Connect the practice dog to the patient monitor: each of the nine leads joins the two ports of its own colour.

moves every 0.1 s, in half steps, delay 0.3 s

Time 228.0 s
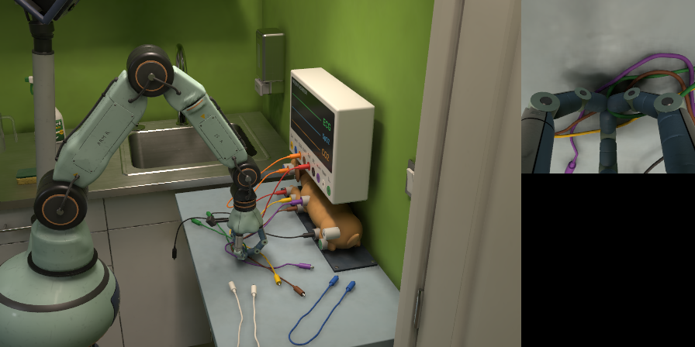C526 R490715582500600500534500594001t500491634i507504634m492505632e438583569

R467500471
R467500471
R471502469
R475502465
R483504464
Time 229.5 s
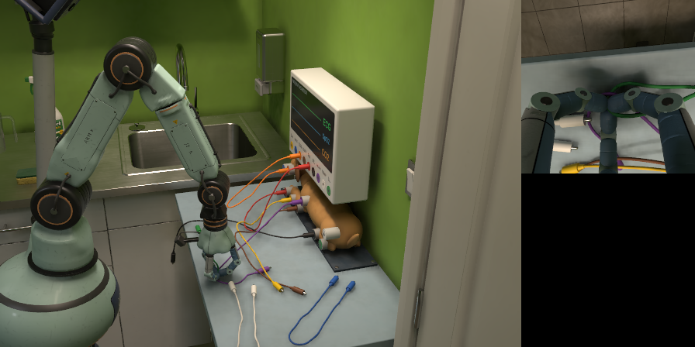C526 R474716559500600500534500594001t500491634i506504634m492505632e431577559

hold
hold
hold
hold
hold
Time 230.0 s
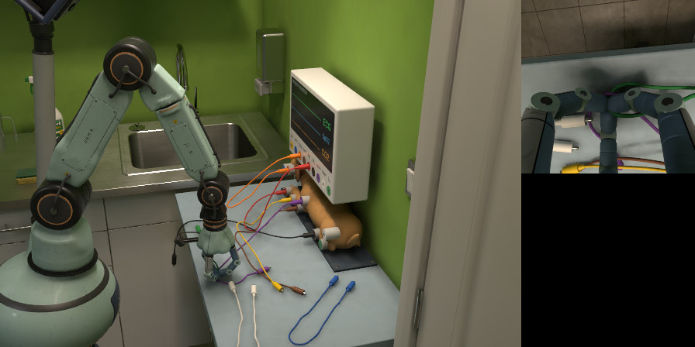C526 R473716559500600500534500594001t500491634i506504634m492505632e431577559

hold
hold
hold
hold
hold
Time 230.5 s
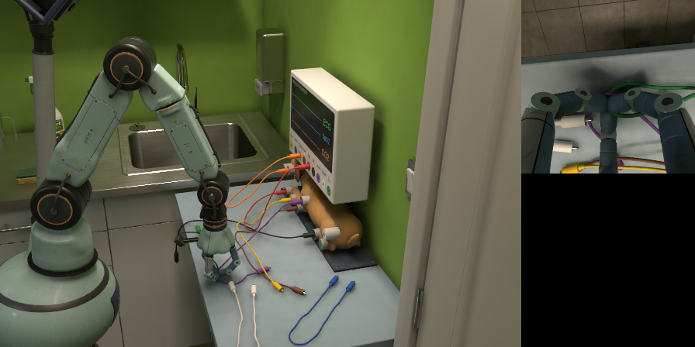C526 R473716559500600500534500594001t500491634i506504634m492505632e431577559

hold
hold
hold
hold
hold
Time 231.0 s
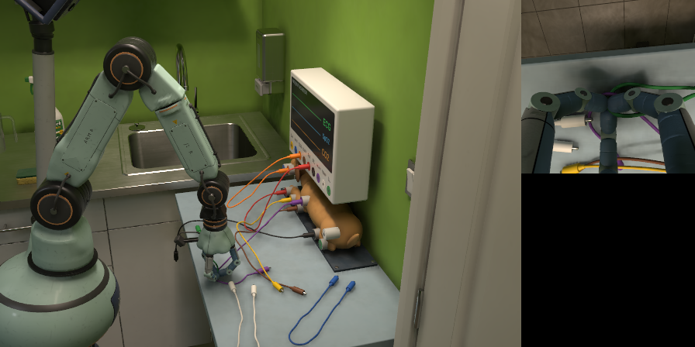C526 R473716559500600500534500594001t500491634i506504634m492505632e431577559

hold
hold
hold
hold
Rt500503496i494496495m504497497
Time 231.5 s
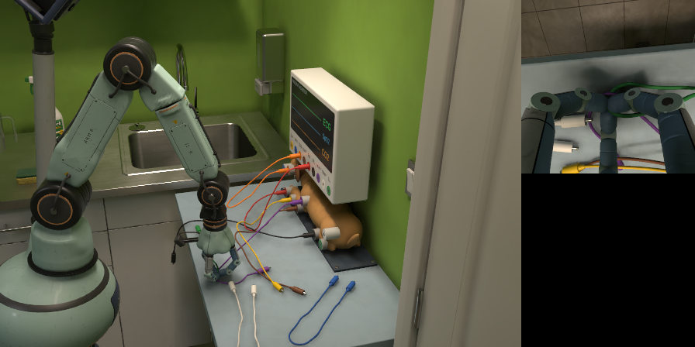C526 R473716559500600500534500594001t500491634i506504634m492505632e431577559

R500502500t500489503i509505502m491505504
Rt500476504i523513505m478512507
R500500500t500473505i526515506m475514507
Ri521511504
Rt500492501i510505501
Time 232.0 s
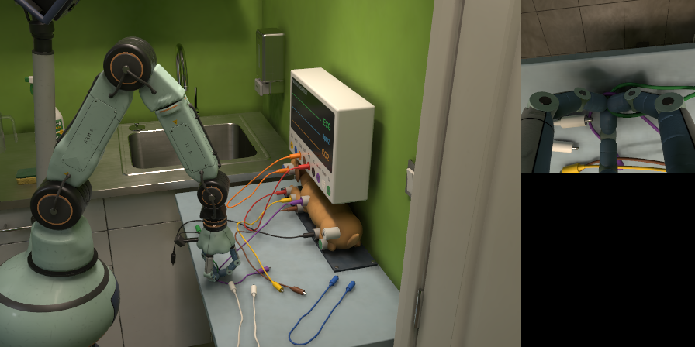C526 R473716559500600500534500594003t500489634i507504634m492505632e431577559

Ri503502500
Rm499500500
hold
hold
hold
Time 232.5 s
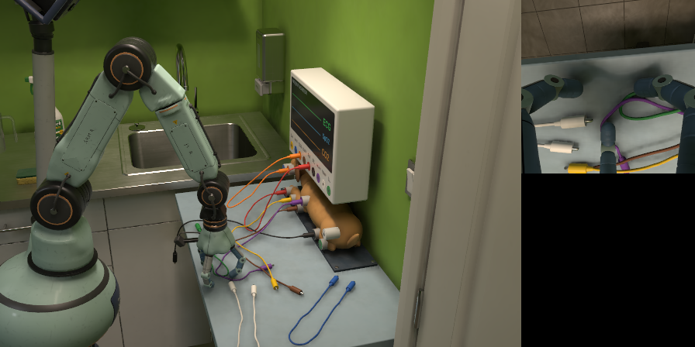C526 R473716559500600500534500594060t500463639i533519640m467519639e431577559

hold
R500502498
hold
hold
R500500498
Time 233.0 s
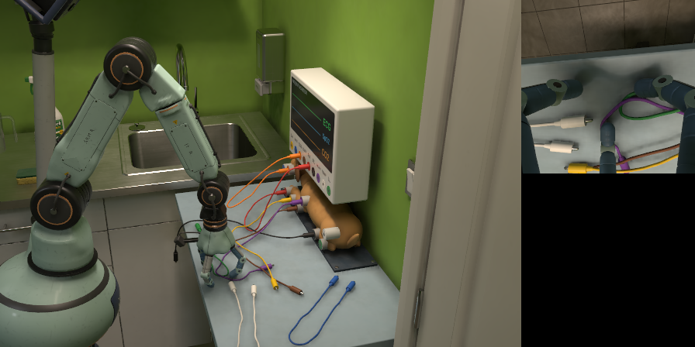C526 R473716559500600500534500594060t500462639i533519640m467519639e431577559

hold
hold
R502498498
hold
R500496498
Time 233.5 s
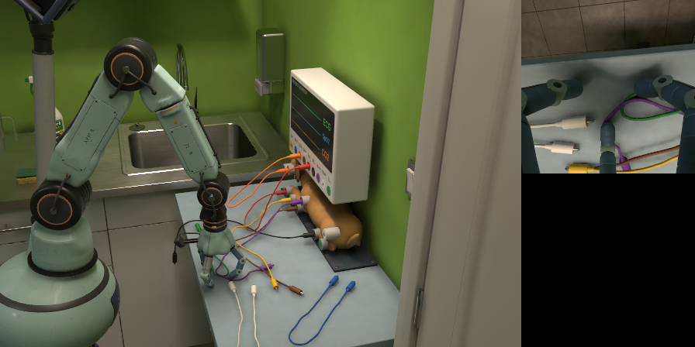C526 R473716558500600500534500594060t500462639i533519640m467519639e431577559

hold
R500498500
R500498500
R500494500
R498492502
